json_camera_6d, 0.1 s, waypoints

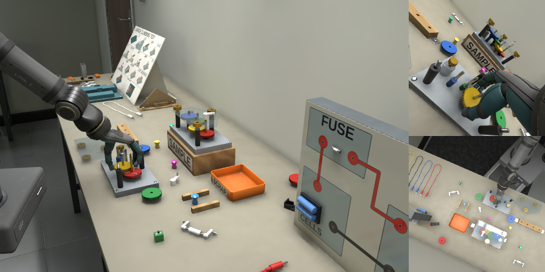R -216 75 1026, 1 92 40, 91 -17 38, 48, tips 13 9 105, 18 69 105, 3 71 106. Base. Camera 1321, -1 -92 -40
{"arm": {"position": [-0.216, 0.075, 1.026], "rotation": [-0.418, -0.357, 0.835, 0.908, -0.171, 0.382], "gripper": 0.048, "thumb": [0.013, 0.009, 0.105], "index": [0.018, 0.069, 0.105], "middle": [0.003, 0.071, 0.106]}, "base": [0.000, 0.000, 0.000]}

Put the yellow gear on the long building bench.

{"arm": {"position": [-0.215, 0.074, 1.026], "rotation": [-0.419, -0.358, 0.834, 0.908, -0.172, 0.382], "gripper": 0.052, "thumb": [0.013, 0.007, 0.105], "index": [0.018, 0.072, 0.105], "middle": [0.003, 0.072, 0.105]}, "base": [0.000, 0.000, 0.000]}
